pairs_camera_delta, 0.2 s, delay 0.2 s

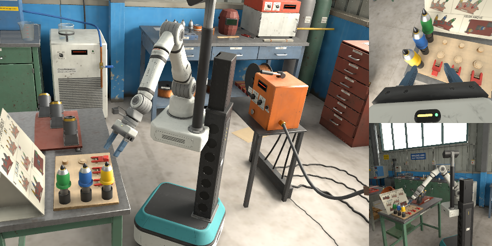R -298 111 1544, -53 84 -7, -63 -34 70, 70. Base. Camera 999, 8 -89 -45

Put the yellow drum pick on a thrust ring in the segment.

position x=+27 y=+45 z=-50 rotation rx=+2.5 ry=-3.1 rz=+1.6 | base forward=+0 left=+0 turn_left=+0.0
